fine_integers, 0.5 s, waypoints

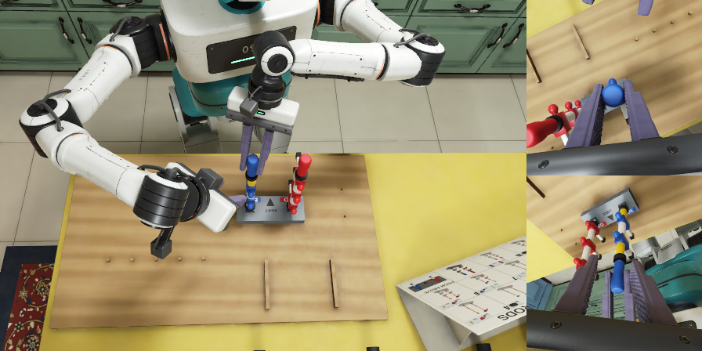R 453 -147 347, -29 43 -86, -83 -56 0, 44. L 385 -76 295, 31 -22 -92, -57 -82 1, 26. Base. Camera 766 -221 1103, -39 18 -90, 32 95 5
45256,-14690,34739,-24801,13166,6869,4389,38495,-7609,29512,28314,-8843,5611,2557,0,0,0

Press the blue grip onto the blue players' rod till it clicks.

45343,-14709,34667,-24800,13171,6887,4389,38472,-7621,28201,28378,-8898,5451,58,7,-17,-3
